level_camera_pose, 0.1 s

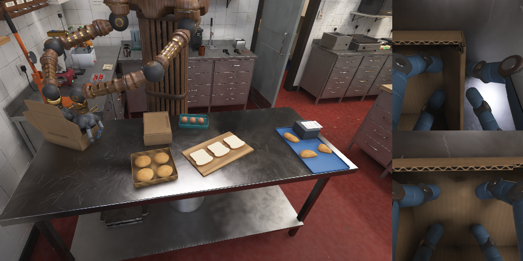R -763 822 1048, 0 100 0, 45 0 -89, 74, tips 0 -47 179, 48 0 179, -1 47 179, -46 0 179. L -598 811 1002, 0 100 0, 89 0 46, 50, tips 0 31 179, 40 -2 179, 2 -39 180, -31 0 179. Base. Camera 1723, 2 59 81, 100 -4 0
R309705512500600500545500411074t500500500i500500500m500500500r500500500 L350703501500600500589500546050t500500500i500500500m500500500r500500500 B500500500

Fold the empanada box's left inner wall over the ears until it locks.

R309711513500600500545500411078t500494502i499501502m502498501r497500502 L352703500500600500589500546044t500495500i498501499m498501499r505500500
